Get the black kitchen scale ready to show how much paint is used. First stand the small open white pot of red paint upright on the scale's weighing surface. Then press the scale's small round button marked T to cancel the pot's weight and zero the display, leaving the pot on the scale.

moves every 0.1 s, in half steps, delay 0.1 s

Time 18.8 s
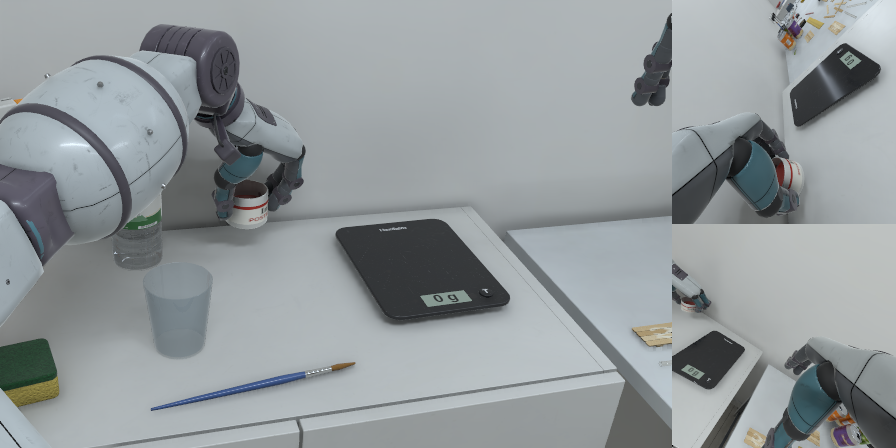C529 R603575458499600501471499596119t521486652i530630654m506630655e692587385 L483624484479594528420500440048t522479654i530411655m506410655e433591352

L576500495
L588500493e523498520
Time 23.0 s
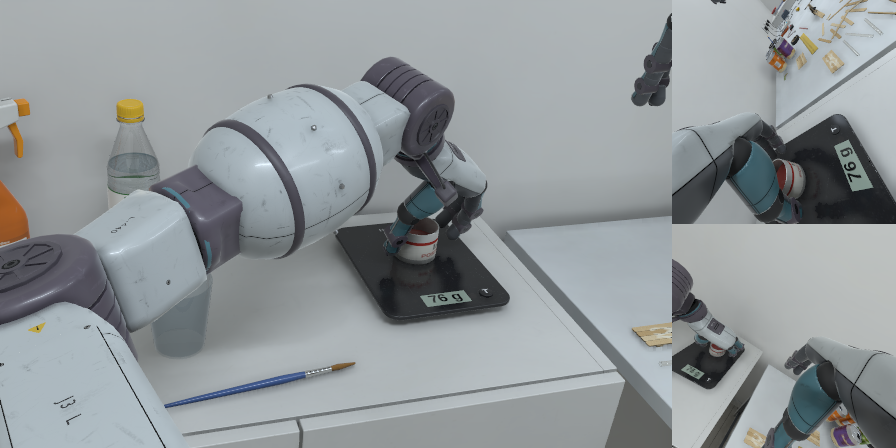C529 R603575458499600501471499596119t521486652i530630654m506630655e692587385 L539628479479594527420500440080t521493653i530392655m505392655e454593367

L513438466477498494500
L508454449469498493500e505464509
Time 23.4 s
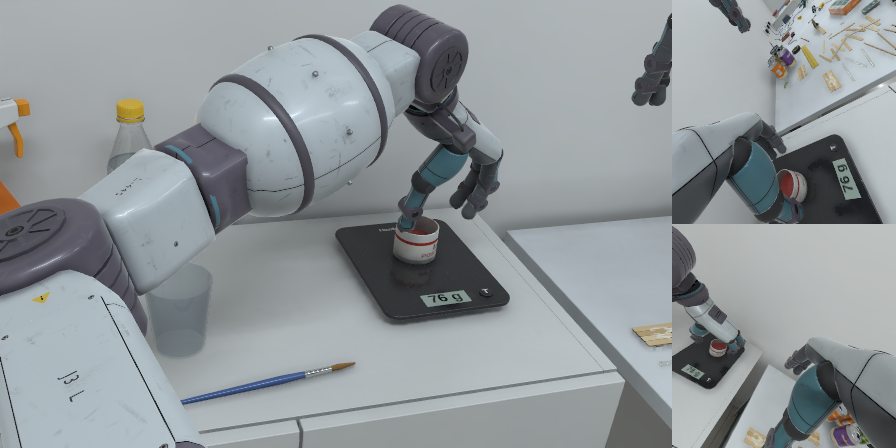C529 R603575458499600501471499596119t521486652i530630654m506630655e692586385 L542617471482597514421494440080t522493653i530392655m505392655e455586368

R498500500 L491514424471496494500e478510487
L493512438477498494500
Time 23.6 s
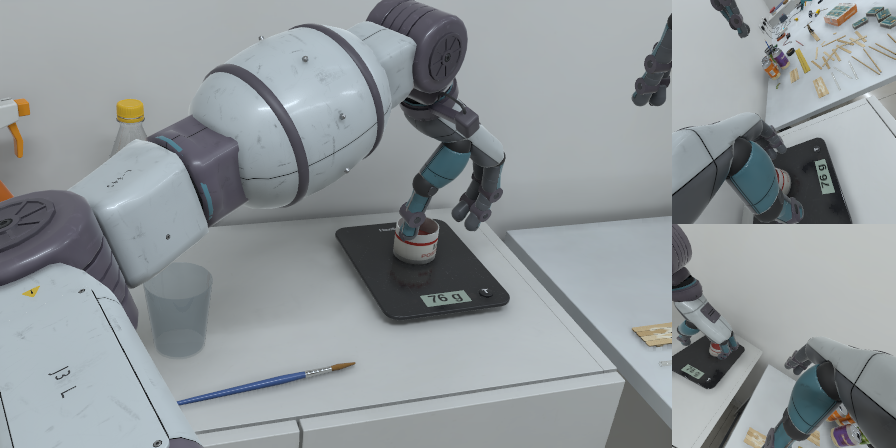C529 R603575458499600501471499596119t521486652i530630654m506630655e692587385 L541617463484599503421488440080t522493653i530392655m505392655e453585367

L496508459482500497500
L497506477
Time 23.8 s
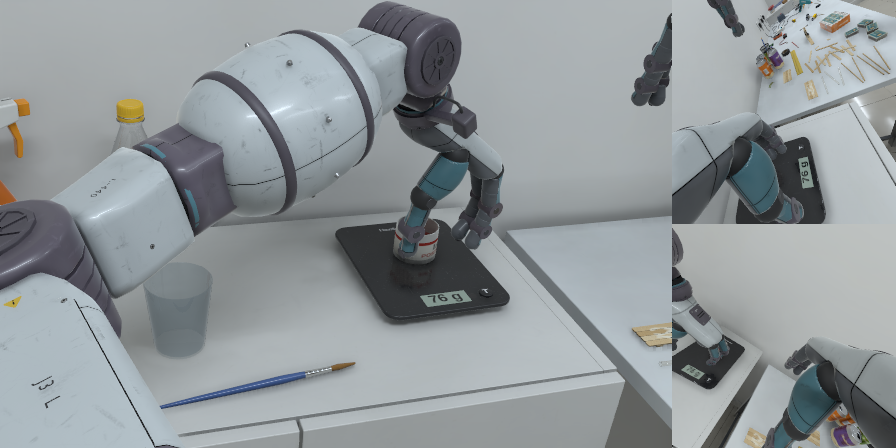C529 R603575458499600501471499596119t521486652i530630654m506630655e692587385 L541618456486599495421485440080t522493653i530392655m505392655e451587366

L499504492494500499500
R500500500
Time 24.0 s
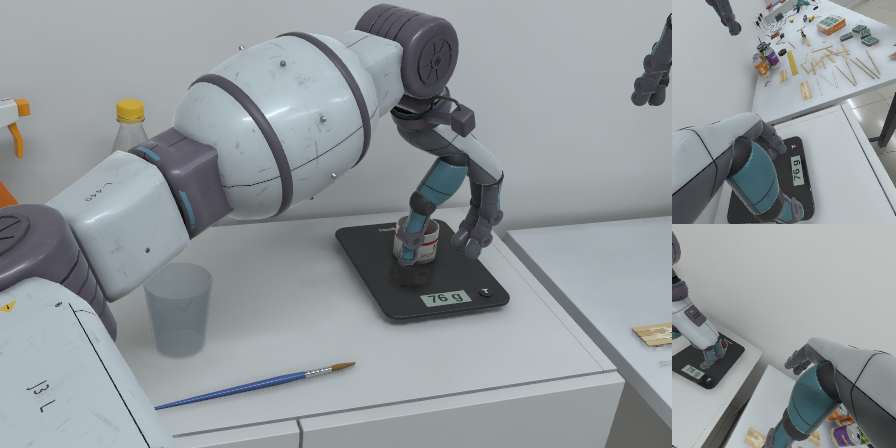C529 R603575458499600501471499596119t521486652i530630654m506630655e692587385 L541619453486599491421483441080t522493653i530392655m505392655e450587365

L500500500
hold
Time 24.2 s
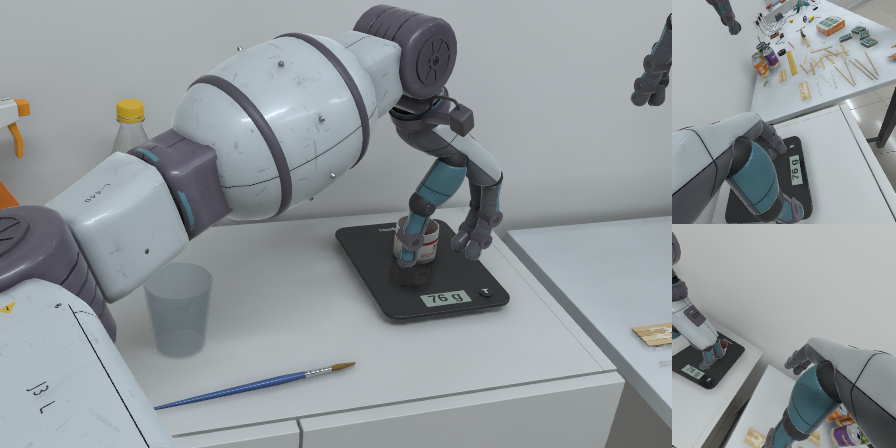C529 R603575458499600501471499596119t521486652i530630654m506630655e692587385 L541619453486599490421483441080t522493653i530392655m505392655e451587365

Lt506497501i500495499m500499500
Lt538476499i502477496m500487501
Lt564446484i504459487m500459497
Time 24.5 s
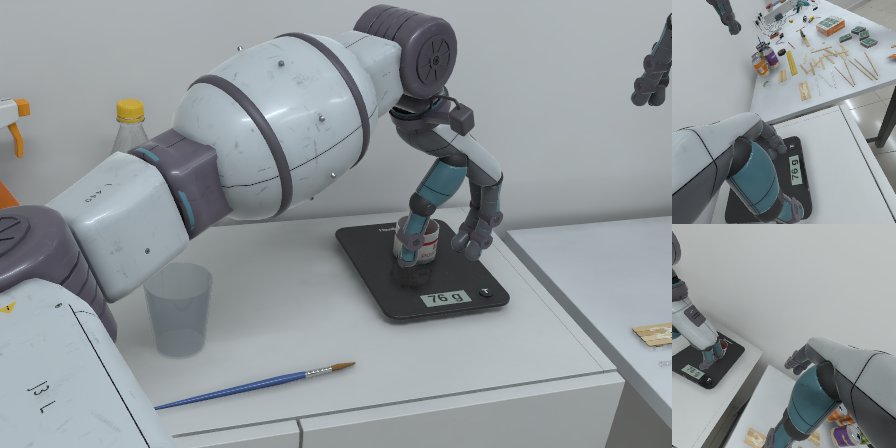C529 R603575458499600501471499596119t521486652i530630654m506630655e692586385 L541619453486599489421483441080t523492654i530391655m505392655e451587365

Lt562419461i506448475m501434482
Lt525410445i505460476m501441477
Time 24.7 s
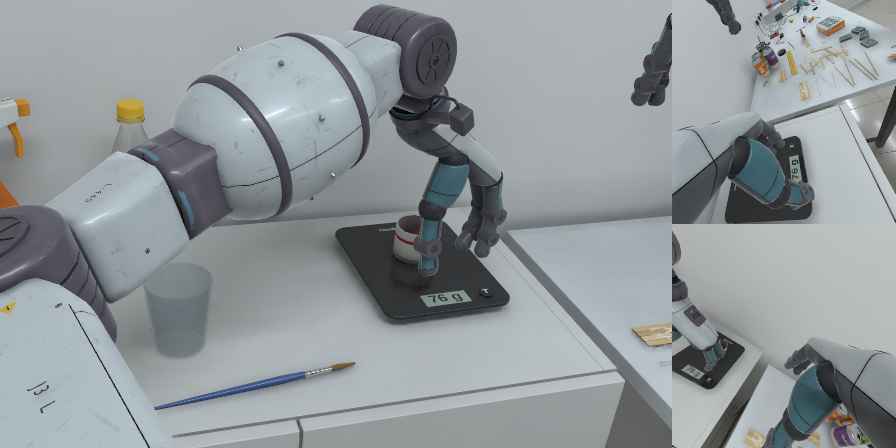C529 R603575458499600501471499596119t521486652i530630654m506630655e692586385 L541619453486599489421483441079t559472653i532370651m505376656e451587365

Lt487426450i503477483m501465479
Lt477458471i502489490m500487489
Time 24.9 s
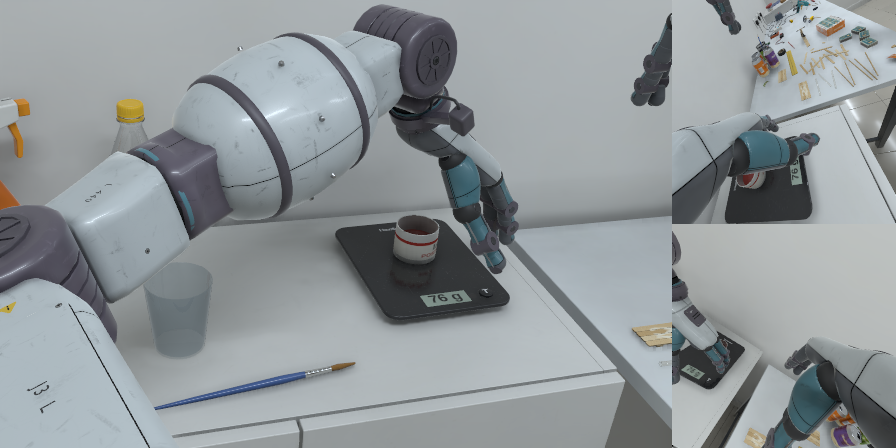C529 R603575458499600501471499596119t521486652i530630654m506630655e692586385 L541619453486599489421483441061t597414620i535337633m506328642e451587365

Lt485486492i501496496m500498497
Lt495504508i502507507m500524515
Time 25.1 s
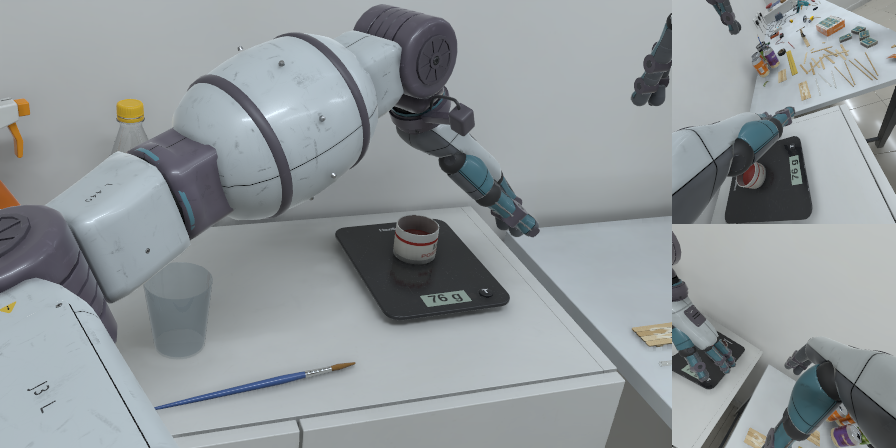C529 R603575458499600501471499596119t521486652i530630654m506630655e692586385 L541619453486598489421483441032t580375592i537329626m506317632e451587365

Lt493514517i503517515m501593519
Lt483522521i503532522m501628474
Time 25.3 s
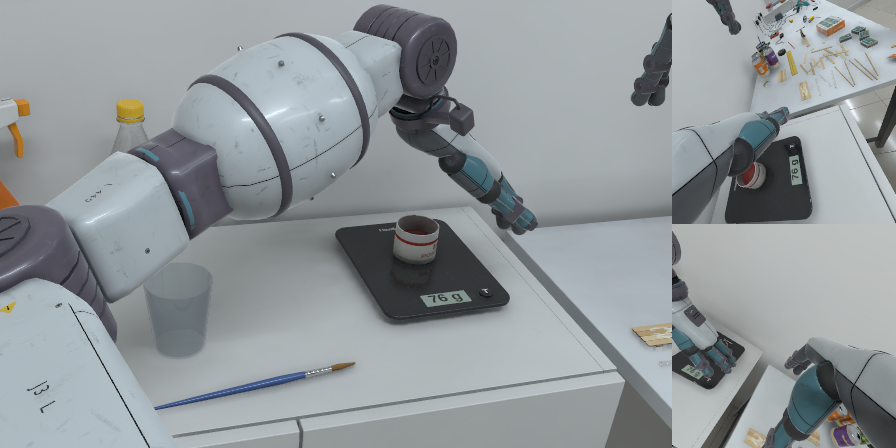C529 R603575458499600501471499596119t521486652i530630654m506630655e692587385 L541619453486599489421483441029t575374594i537329626m506322636e451587365

Lt471524517i502524516m501601433
Lt478516509i501515508m501543432
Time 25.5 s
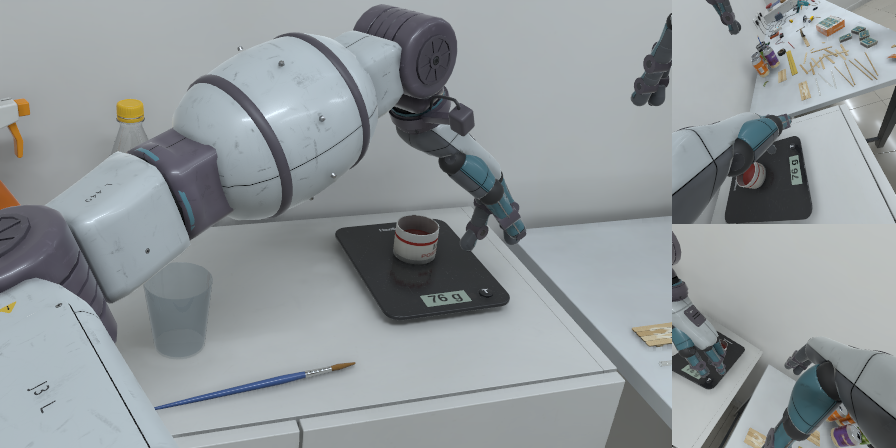C529 R603575458499600501471499596119t521486652i530630654m506630655e692587385 L541619453486598489421483441000t568386608i540345639m507408649e451587365

Lt486509504i500509504
Lt497503501m500499491
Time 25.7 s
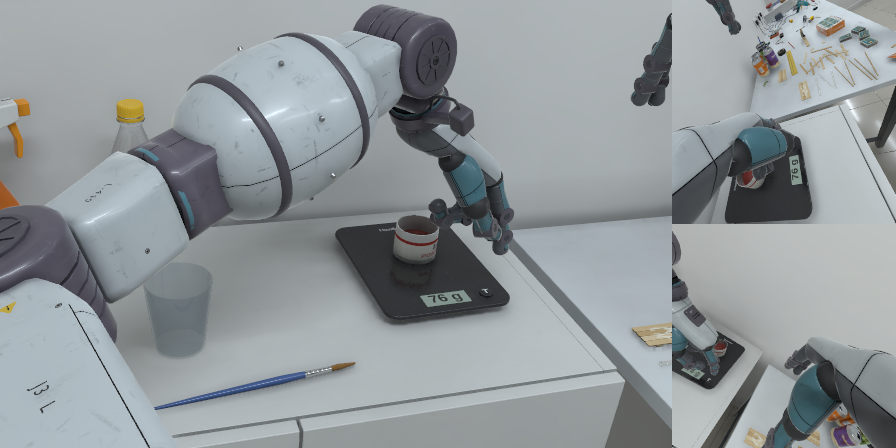C529 R603575458499600501471499596119t521486652i530630654m506630655e692587385 L541619453486598489421483441000t548399616i541358647m507451590e451587365

Lt499503501m500499497
L500506500t500502500
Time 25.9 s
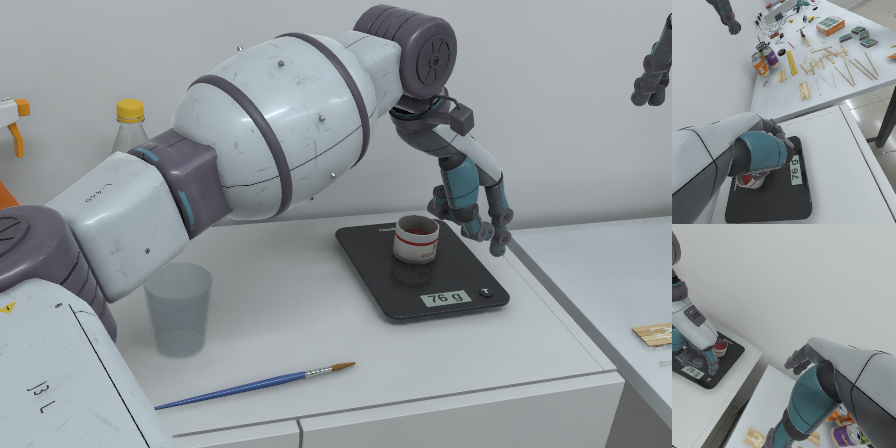C529 R603575458499600501471499596119t521486652i530630654m506630655e692587385 L541619453486599489421483441000t545402617i540363649m508450582e451587365

L500514500t500502500m500500499
L500530498t499501500
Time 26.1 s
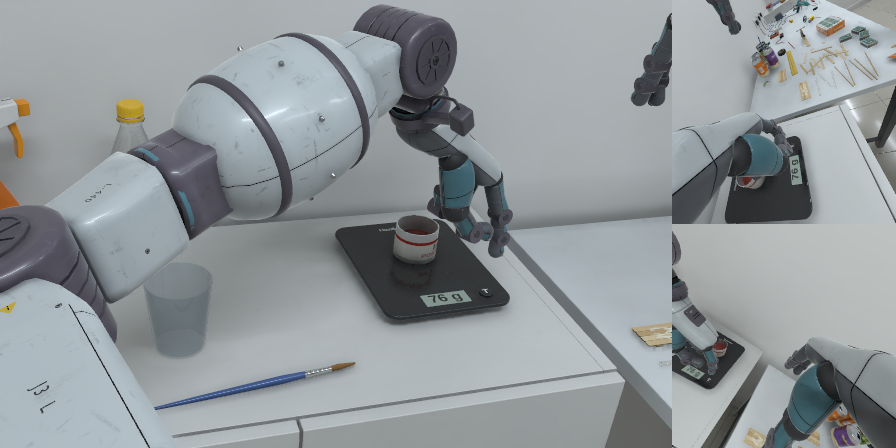C529 R603575458499600501471499596119t521486652i530630654m506630655e692586385 L541619453486599489421483441000t545403618i540364649m508450580e451587365

L498546498
L498554498
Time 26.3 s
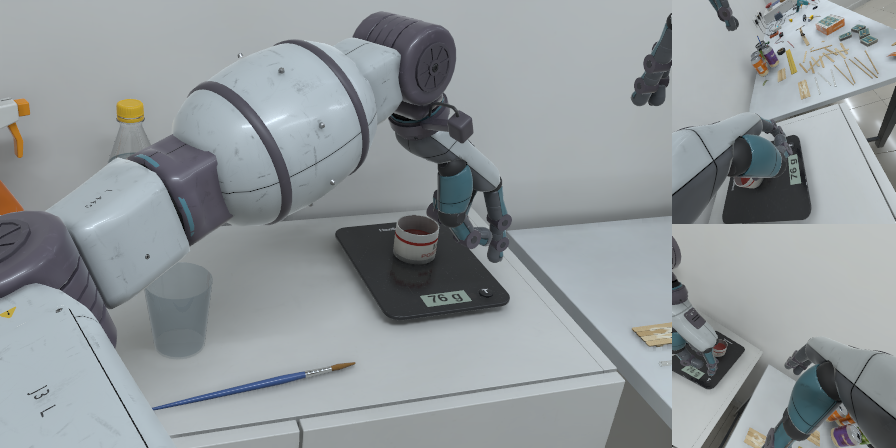C529 R603575458499600501471499596119t521486652i530630654m506630655e692586385 L541622452486598489421483441000t545404617i540364650m508450580e451589365

L498544498
L500532498
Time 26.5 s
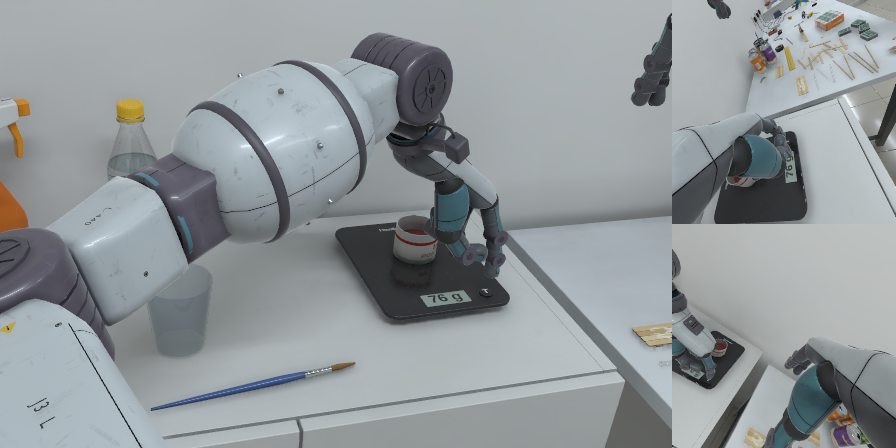C529 R603575458499600501471499596119t521486652i530630654m506630655e692587385 L540627452486598489421483441000t544404618i540364650m508450580e450592364

L500524500e498506498
L500516500
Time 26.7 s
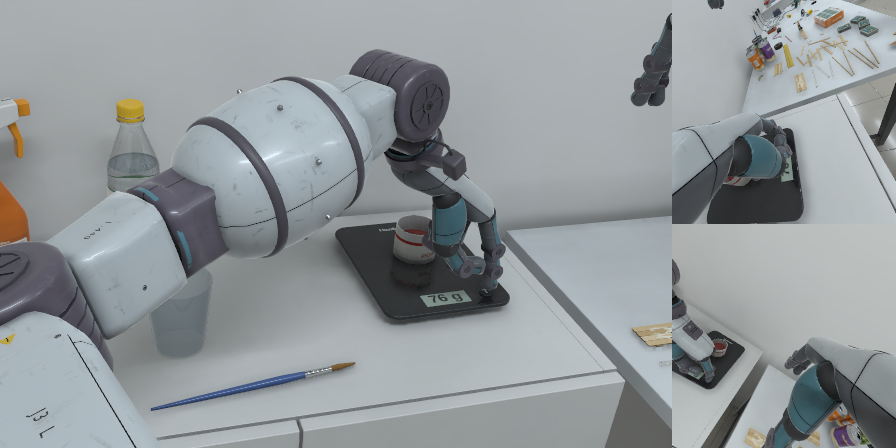C529 R603575458499600501471499596119t521486652i530630654m506630655e692587385 L540631452486598489421483441000t544404618i540364650m508450580e450594364

hold
L500500500
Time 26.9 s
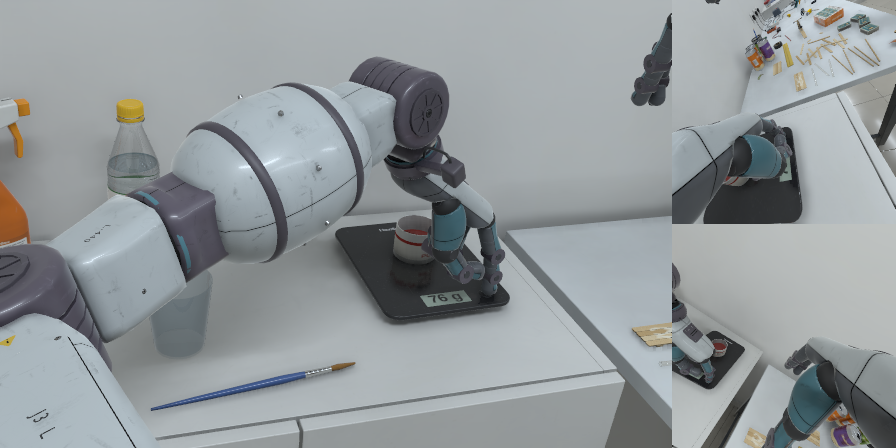C529 R603574458499600501471499596119t521486652i530630654m506630655e692586385 L540632452487599490421483441000t544404618i540364650m508450580e450594363

L500490500
L500468500
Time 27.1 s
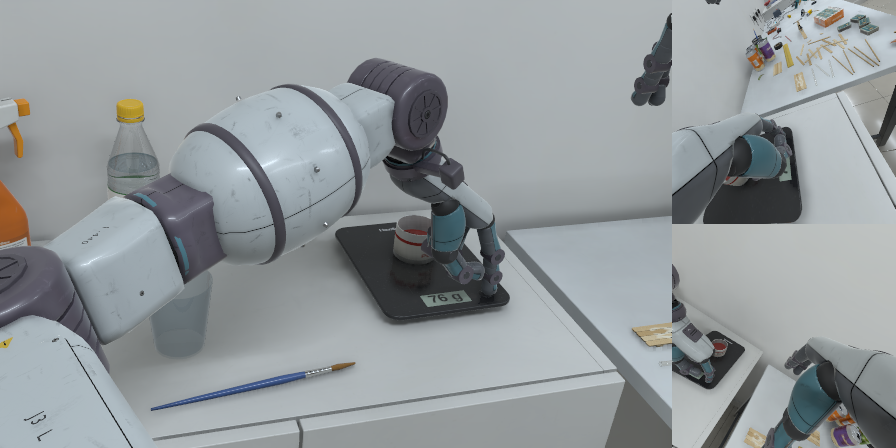C529 R603574458499600501471499596119t521486652i530630654m506630655e692586385 L540632452487599490421484441000t544404618i540364649m508450580e450594363

L498444500
L493422495
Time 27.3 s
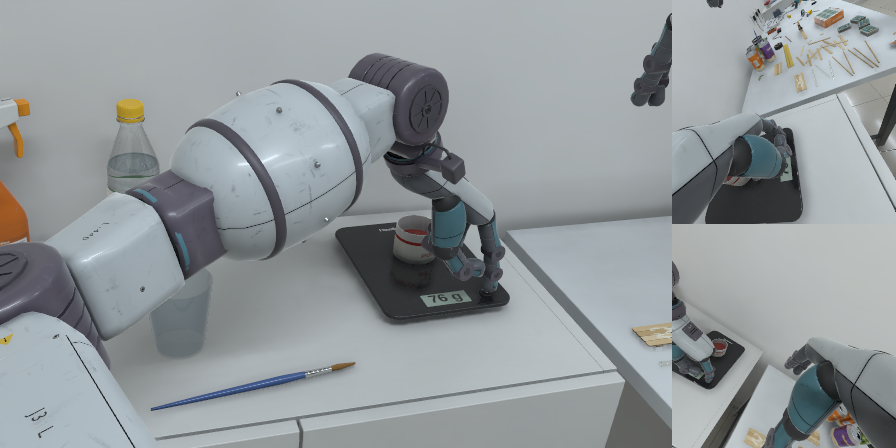C529 R603575458499600501471499596119t521486652i530630654m506630655e692587385 L540630452487599489421483441000t544404618i540364650m508450580e450593364

L482410487e486452500
R500500500 L467410477e471450490
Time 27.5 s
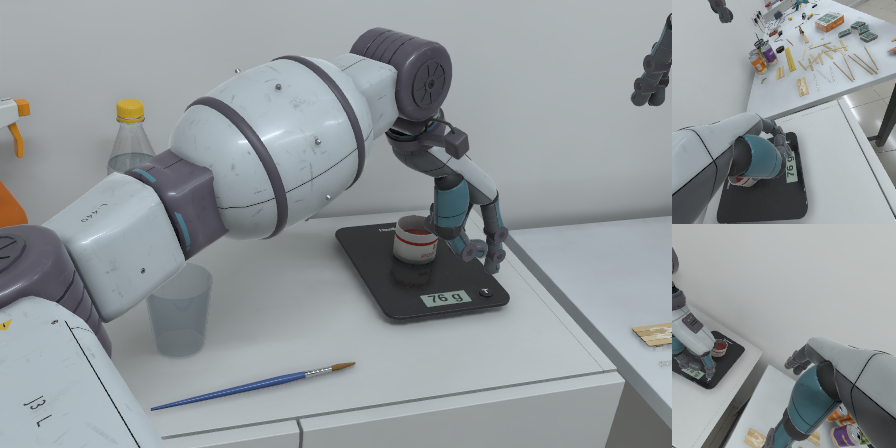C529 R603575458499600501471499596119t521486652i530630654m506630655e692586385 L540622452486599490421483441000t544404618i540364650m508450580e450590364

L450418466
L445432459
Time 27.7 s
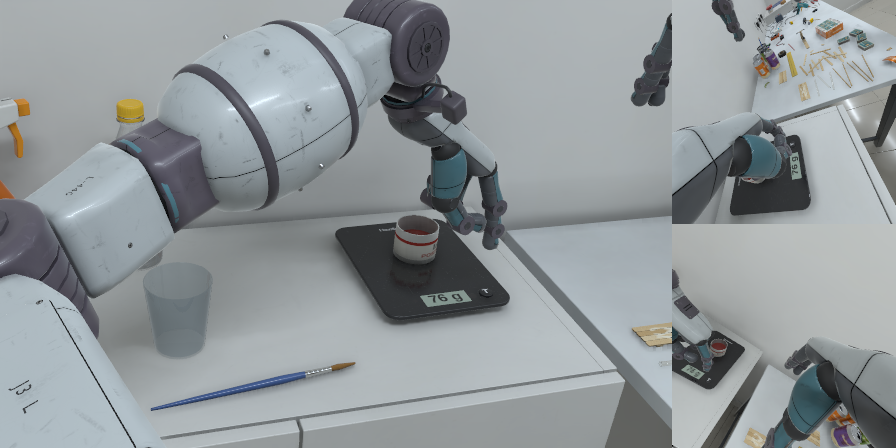C529 R603575458499600501471499596119t521486652i530630654m506630655e692587385 L537613450486599490421483441000t544404618i540364650m508450580e447584363

L445442461
L456458469
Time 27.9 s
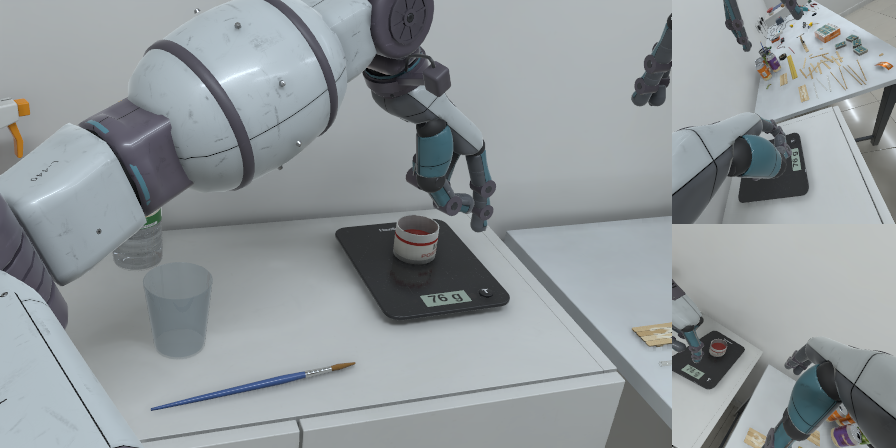C529 R603575458499600501471499596119t521486652i530630654m506630655e692587385 L531605445486599490421483441000t544404618i540364650m508450580e442582360

L471472479
L484488487
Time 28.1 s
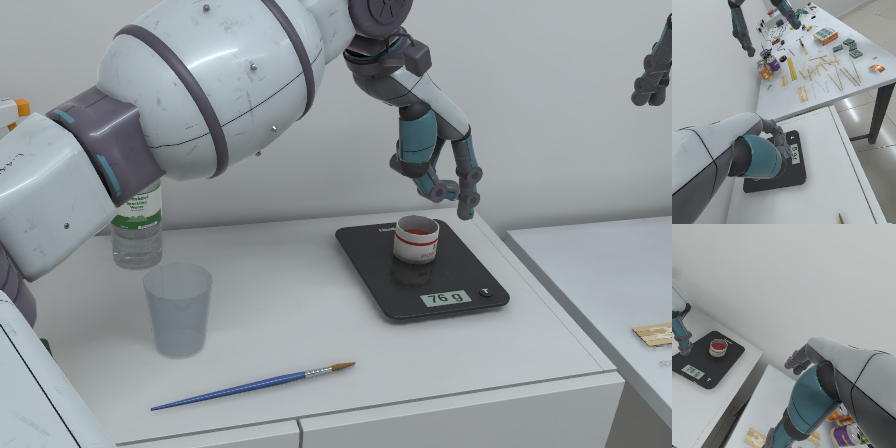C529 R603575458499600501471499596119t521486652i530630654m506630655e692587385 L526600442487599490421483441000t544404618i540364650m508450580e438580358

hold
hold
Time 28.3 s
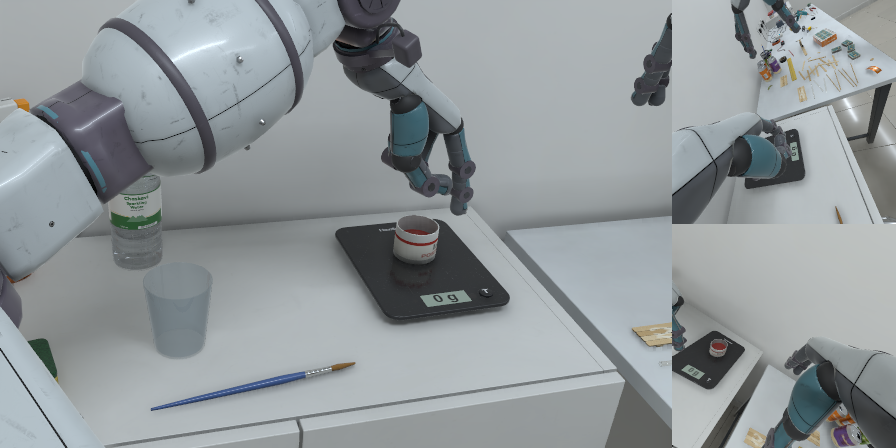C529 R603575458499600501471499596119t521486652i530630654m506630655e692587385 L524599440486599490421483441000t544404618i540364650m508450580e436579356

hold
hold
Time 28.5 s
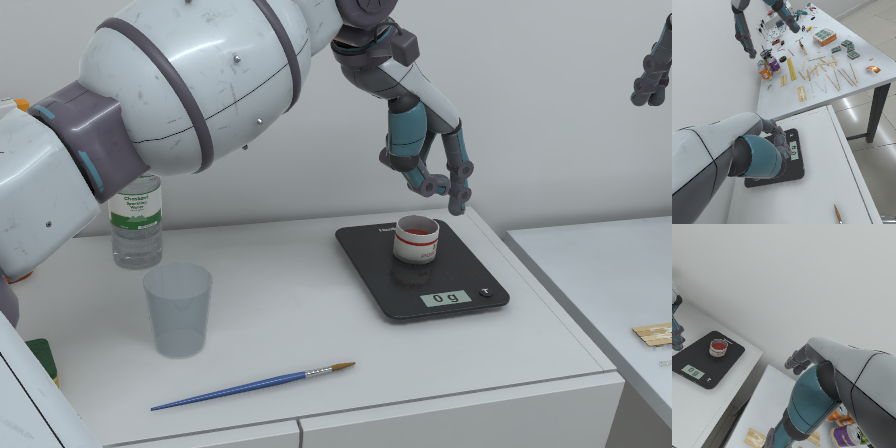C529 R603575458499600501471499596119t521486652i530630654m506630655e692587385 L524599440486599490421483441000t544404618i540364650m508450580e436579356

hold
L500500500
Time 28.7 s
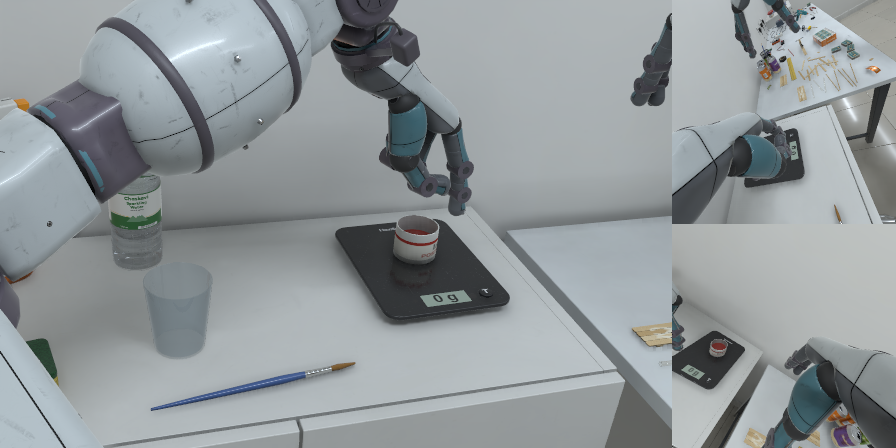C529 R603575458499600501471499596119t521486652i530630654m506630655e692587385 L524599440486599489421483441000t544404618i540364650m508450580e436579356

hold
hold
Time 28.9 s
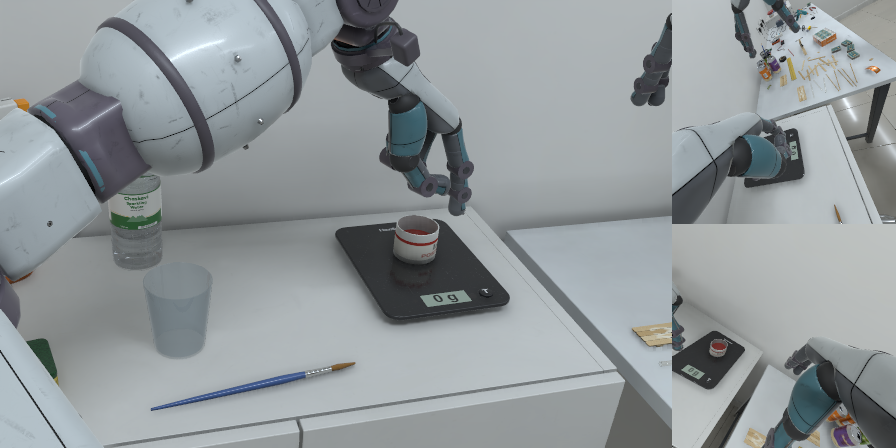C529 R603575458499600501471499596119t521486652i530630654m506630655e692587385 L524599440486598489421483441000t544404618i540364650m508450580e436579356

hold
hold
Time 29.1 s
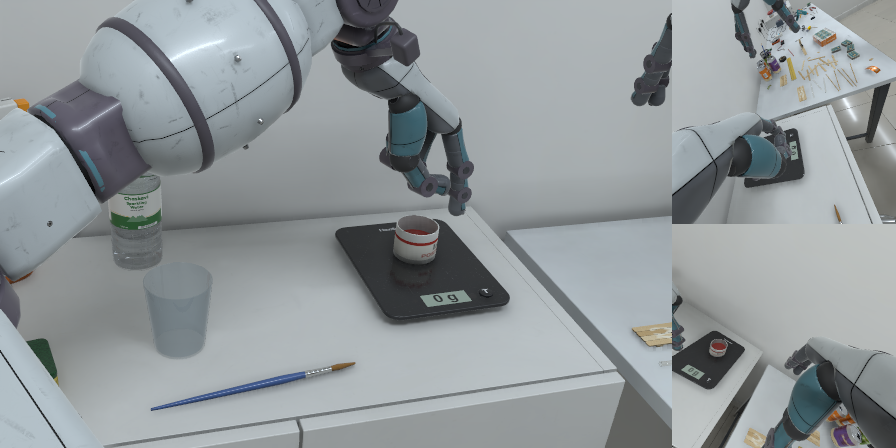C529 R603575458499600501471499596119t521486652i530630654m506630655e692587385 L524599440486598489421483441000t544404618i540364650m508450580e436579356

done
